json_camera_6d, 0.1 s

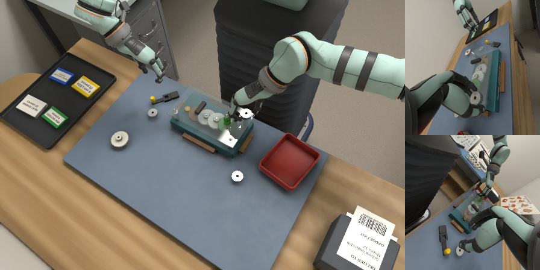R -131 -159 800, 10 49 86, 83 44 -35, 35, tips 13 16 105, 18 63 106, 3 63 106. L 108 -55 761, 11 51 86, 97 -25 2, 30, tips 12 -17 105, 19 -60 105, 3 -59 105. Base. Camera 1558, -10 -49 -86
{"right": {"position": [-0.131, -0.159, 0.800], "rotation": [0.549, -0.752, 0.365, 0.830, 0.438, -0.345], "gripper": 0.035, "thumb": [0.013, 0.016, 0.105], "index": [0.018, 0.063, 0.106], "middle": [0.003, 0.063, 0.106]}, "left": {"position": [0.108, -0.055, 0.761], "rotation": [-0.226, -0.826, 0.517, 0.968, -0.251, 0.023], "gripper": 0.030, "thumb": [0.012, -0.017, 0.105], "index": [0.019, -0.060, 0.105], "middle": [0.003, -0.059, 0.105]}, "base": [0.000, 0.000, 0.000]}

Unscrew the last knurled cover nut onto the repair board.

{"right": {"position": [-0.131, -0.159, 0.800], "rotation": [0.549, -0.752, 0.365, 0.830, 0.438, -0.345], "gripper": 0.035, "thumb": [0.013, 0.015, 0.105], "index": [0.018, 0.063, 0.106], "middle": [0.003, 0.063, 0.106]}, "left": {"position": [0.109, -0.055, 0.760], "rotation": [0.220, -0.856, 0.468, 0.970, 0.139, -0.202], "gripper": 0.032, "thumb": [0.012, -0.017, 0.105], "index": [0.019, -0.061, 0.106], "middle": [0.003, -0.061, 0.105]}, "base": [0.000, 0.000, 0.001]}
